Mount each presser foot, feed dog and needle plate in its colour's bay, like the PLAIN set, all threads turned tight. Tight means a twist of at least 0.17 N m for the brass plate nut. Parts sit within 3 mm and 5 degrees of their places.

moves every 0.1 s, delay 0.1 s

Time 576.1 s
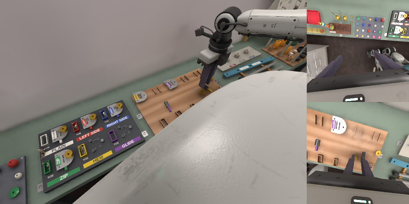C552 R555618367500600499581501559024e607533315 L371554214500600500574500567128e403495146 E458552

R504502503
R501501501501500500500
hold
hold
R499501500
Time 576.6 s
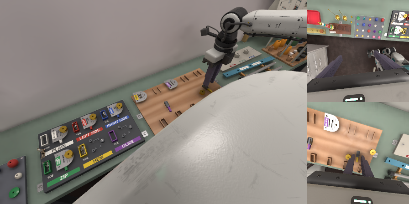C552 R559619369500600500580500559024e608533314 L372554214500600500574500567128e403495146 E458552

R499503500
R500508500
R500512500
R500515500
R500514500
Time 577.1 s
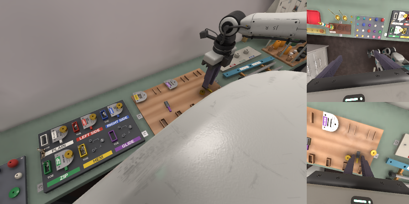C552 R559622369500600500580500559024e607533315 L372554214500600500574500567128e403495146 E458552

R500510500
R500505500
hold
hold
R500500500500500499495
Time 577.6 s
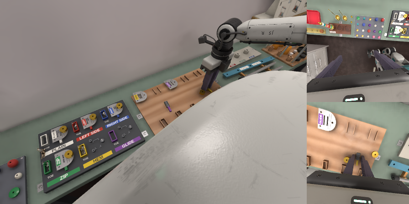C552 R559627369500600500580500559024e606534316 L372554214500600500574500567128e403495146 E458552

hold
hold
R500500500500500500495
hold
R500500500500500500496
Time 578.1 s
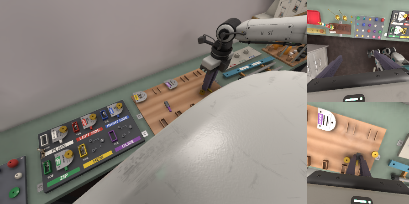C552 R559627369501600500580499559014e606534316 L372554214500600500574500567128e403495146 E458552

hold
R500500500500500501496
R500500500500500501505
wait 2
R500495500
R500489500
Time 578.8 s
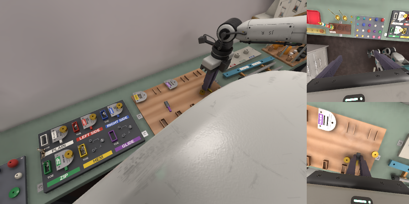C552 R559627369500600500580500559014e606534316 L372554214500600500574500567128e403495146 E458552

R500483500
R500481500
R499487501
R498495502
R498503503
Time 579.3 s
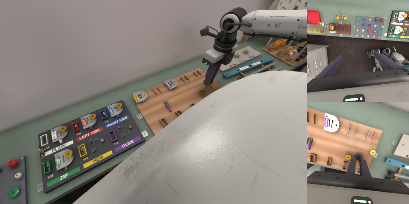C552 R559619369500600500580500559014e608533315 L372554214500600500574500567128e403495146 E458552

R499508503
R500510501
R500509500
R499505500
hold
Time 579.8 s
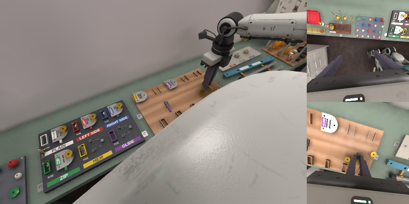C552 R558623370500600500580500559014e606533316 L372554214500600500574500567128e403495146 E458552

R500500500
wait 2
R500501500
R500503500
R500506500
R500508500
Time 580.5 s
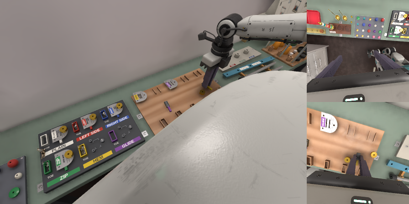C552 R558624370500600500580500559014e606533316 L372554214500600500574500567128e403495146 E458552

R500507500
R500504500
hold
hold
R500500500500500500510
R500500500500500500507
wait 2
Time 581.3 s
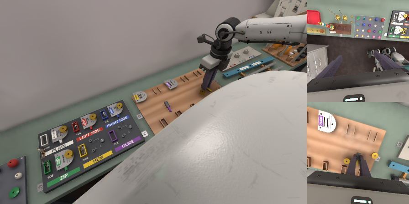C552 R558627370500600500580500559014e606534317 L372554214500600500574500567128e403495146 E458552

hold
hold
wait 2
R500495500
R500489500
R500483500
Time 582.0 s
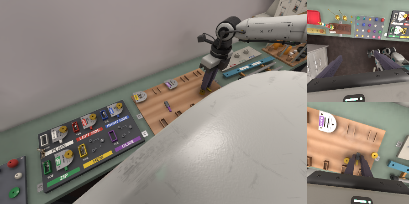C552 R558625370500600500580500559021e606534317 L372554214500600500574500567128e403495146 E458552

R502481499500500500496
R506486492
R511495484
R512499483e511498485
R509500487e508499488
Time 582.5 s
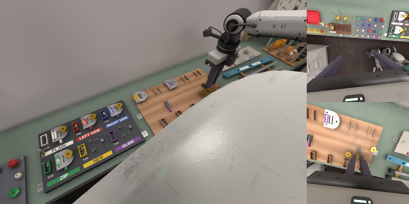C552 R562619365500600500580500559017e609531312 L372554214500600500574500567128e403495146 E458552

R505500493e504500494
hold
hold
hold
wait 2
R500502500
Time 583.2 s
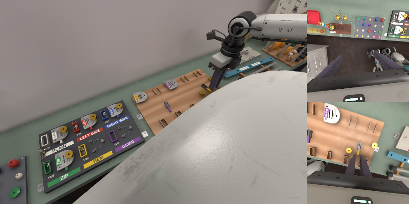C552 R564620363500600500580500559017e612532308 L372555214500600500574500567128e403495146 E458552

R500504500500501500500
R500508500
R500513500
R500515500
R500514501
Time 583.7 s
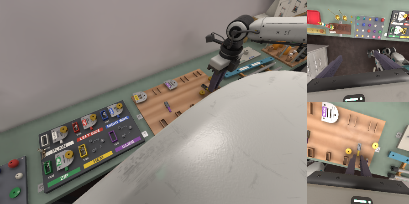C552 R564623363500600500581500559017e611532310 L372555214500600500574500567128e403495146 E458552

R500510500
R500505500
hold
R500500500
R500500500500500500495
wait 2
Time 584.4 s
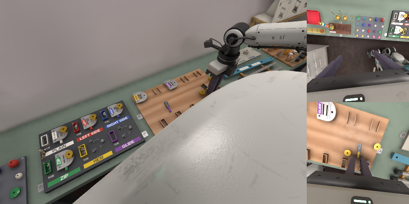C552 R563628363500600500581500559017e610532311 L372555214500600500574500567128e403495146 E458552

hold
R500500500500500500497
hold
R500500500500500500497
hold
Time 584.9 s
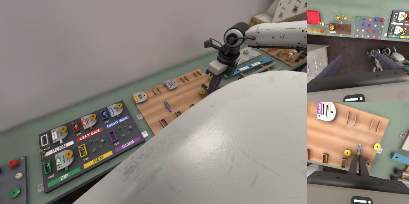C552 R563628363500600500581500559007e610532311 L372555214500600500574500567128e403495146 E458552

hold
hold
R500495500
R500488500
R499477500
R497469497
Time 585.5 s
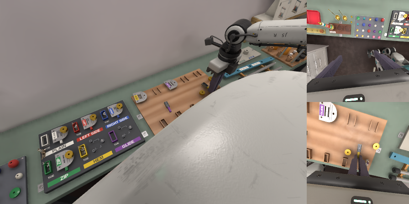C552 R563624363500600500581500559007e611532310 L372555214500600500574500567128e403495146 E458552

R487471491500500499500
R476479484
R461489475500501498500
R450496468500502498500
R445500465500502498500
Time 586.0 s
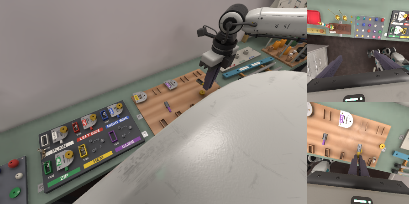C552 R550613354502600501582498558007e610532310 L372555214500600500574500567128e403495146 E458552

R444501463500502498500
R443500462500502498500
R443500463500502498500e454513541
R443500463500502498500e445511540
R443500464500502498500e437509537
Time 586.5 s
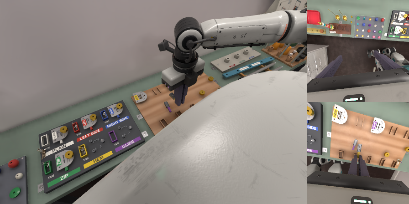C552 R519613334507600501583493555007e593538329 L372555214500600500574500567128e403495146 E458552

R443500463499502498500
R443500463499502499500
R443500462500502499500
R443500462500502498500
R443499462
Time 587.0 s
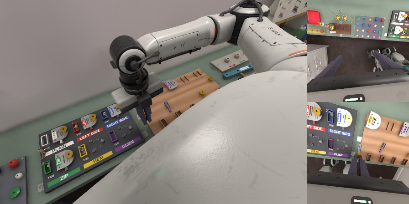C552 R489613314511599501585490552007e554543344 L372555214500600500574500567128e403495146 E458552

R443499463500501499500e427503490
R444500464500501499500e430501483
R447501466500501499500
R459504472500501499500
R472508481500501500500
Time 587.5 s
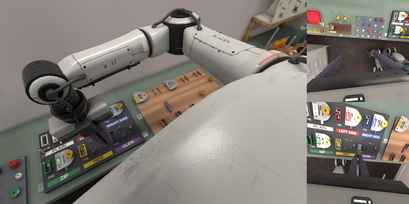C552 R459613295516599501586486550007e514546338 L372555214500600500574500567128e403495146 E458552

R486516491
R495522497
R499519500
R499512500
R499505501
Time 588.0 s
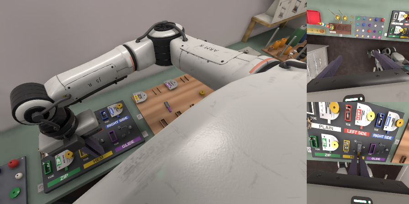C552 R454621291516599501586486549007e506550332 L372555214500600500574500567128e403495146 E458552

hold
hold
hold
R500501500499500500500
R500502500498500500500
R500504500
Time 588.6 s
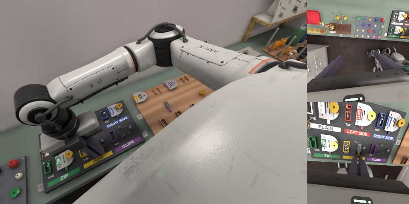C552 R454623291515599500586487549007e506551332 L372555214500600500574500567128e403495146 E458552

R500506499
R500505499
R500502500
R498501501
R497501501
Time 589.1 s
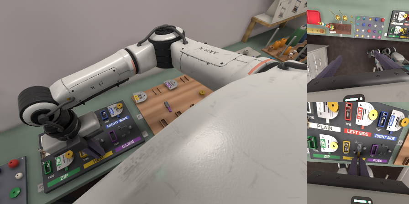C552 R453624291515599499586487549007e506552332 L372555214500600500574500567128e403495146 E458552

R497501501500500504500
R499502500499500509500
R499502500499500511500
R499502500499500510500
R500502500500500506500
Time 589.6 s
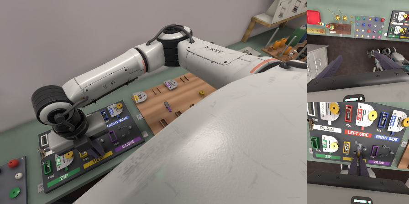C552 R453625291503600498587498549007e511553335 L371555214500600500574500567128e403495146 E458552

R501501500
hold
hold
hold
R500500500500500500507
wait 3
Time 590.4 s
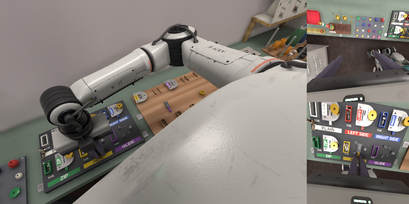C552 R453626291500600499587501549007e514553336 L372555214500600500574500567128e403495146 E458552

hold
hold
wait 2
R500495500
R500489500
R501479501500499500500
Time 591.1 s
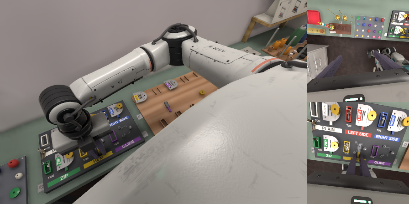C552 R453624291500600498587501549014e514553336 L372555214500600500574500567128e403495146 E458552

R502472504500497500540
R506477514500491500540
R511487525500484499540
R517495538500475499540
R521498547500469500527
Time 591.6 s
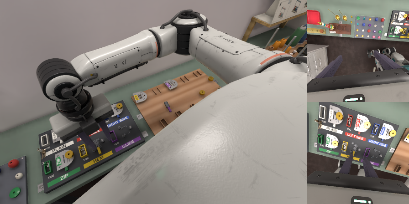C552 R457614299500600499577501564050e519547339 L372555214500600500574500567128e403495146 E458552

R524500551500466500500
R524501551500465500500
R524503552501465500500
R523506552501465501500
R524509552501465500500
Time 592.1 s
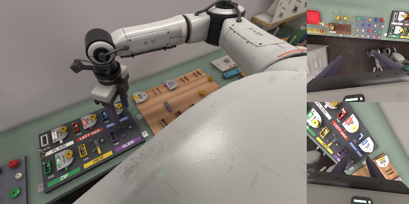C552 R469615327500600499523501597067e541544345 L372555214500600500574500567128e403495146 E458552

R524510551501466500500
R521510546500469500500e522496499
R517510539500474500500
R511506526501482500500
R506504513501490500500
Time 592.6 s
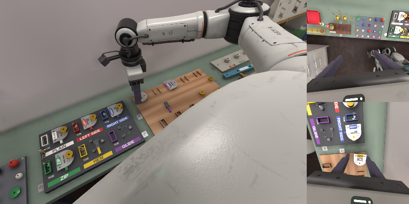C552 R480620352500600499469501595067e554543344 L372555214500600500574500567128e403495146 E458552

hold
hold
R500500500
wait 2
R500502500
R500505501
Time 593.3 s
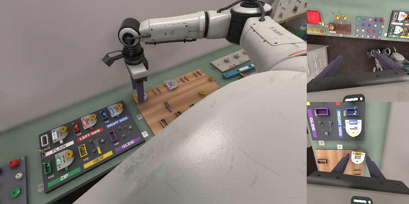C552 R481621354500600500464500593067e555543344 L372555214500600500574500567128e403495146 E458552

R500509501
R500512500
R500510499
R500506499
R500503500
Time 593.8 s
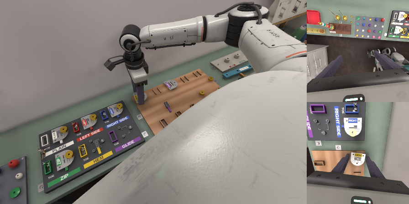C552 R482626354500600500464500593067e555545344 L372555214500600500574500567128e403495146 E458552

hold
hold
R499500500500500500495
hold
hold
hold
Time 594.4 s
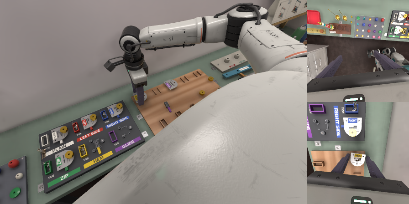C552 R481626354500600500464500593067e555545344 L372555214500600500574500567128e403495146 E458552

R501499500500500500495
hold
R500500500500500500495
hold
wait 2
R499495498
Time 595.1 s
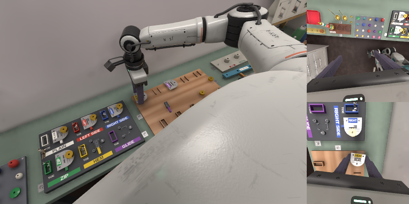C552 R481626354500600500464500593057e555545344 L372555214500600500574500567128e403495146 E458552

R496488495
R489478484500499500500
R481472471500498500500
R474477458500497499500
R469487449500496499500
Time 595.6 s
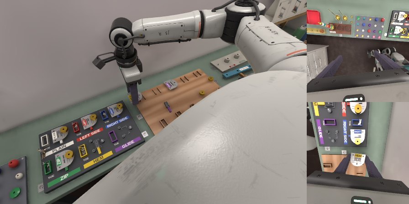C552 R475616344500600500462500592057e552543345 L372555214500600500574500567128e403495146 E458552

R466494446500495500500e460499499
R465498446499496501500e457500496
R465500446499496501500
R466501446499496501500
R470502451500496500500
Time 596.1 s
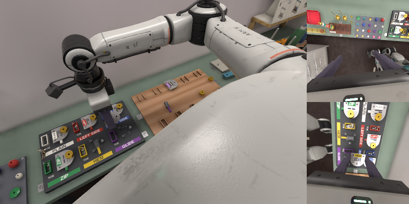C552 R457614315500600500454500589057e529543343 L372555214500600500574500567128e403495146 E458552

R475504460500497500500
R483511474499498501500
R491517486499499501500
R497516496
R500511499
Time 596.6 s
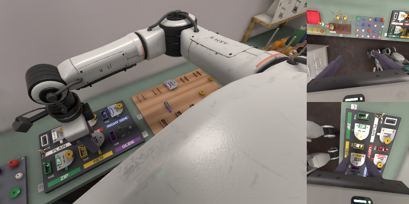C552 R447620299500600500451500587057e512546337 L372555214500600500574500567128e403495146 E458552

R500506500
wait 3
R500500500
R500501500
R500503500
R500504500
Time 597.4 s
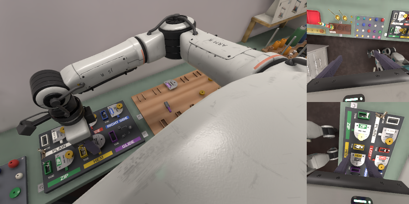C552 R447622299500600500451500587057e512548336 L372555214500600500574500567128e403495146 E458552

R500504500
R500504500
R500504500
R500503500
R500502500
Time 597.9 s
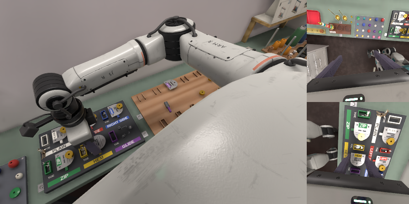C552 R447624299500600500451500587057e512549336 L372555214500600500574500567128e403495146 E458552

hold
hold
R500500500500500500510
R500500500500500500507
hold
hold
